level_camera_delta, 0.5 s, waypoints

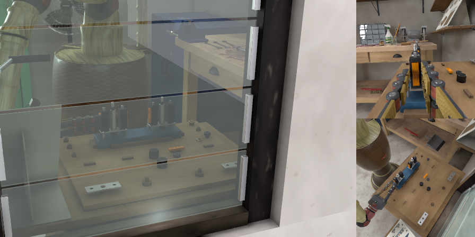R -243 500 1338, 91 -2 42, 42 0 -91, 22. Base. Camera 596, 1 34 94, 100 -2 0

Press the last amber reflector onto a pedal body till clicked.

R497389497488497524500 B500500500
